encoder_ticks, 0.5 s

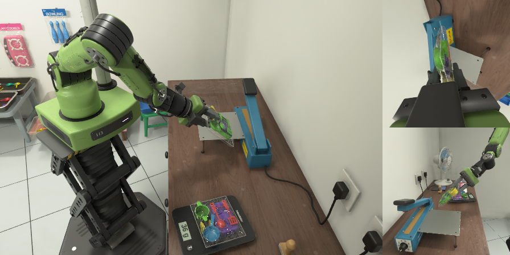R joints 10 56 35 131 -19 -28 37, 371 280 193, 31 73 -61, -47 -44 -77, 33. Torso joints 310. Camera 826 -354 759, -52 60 -61, 76 66 0
2160,2685,2449,3538,1835,1728,2470,33,310

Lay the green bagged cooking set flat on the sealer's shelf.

1908,2699,2466,3431,2007,1650,2729,0,309
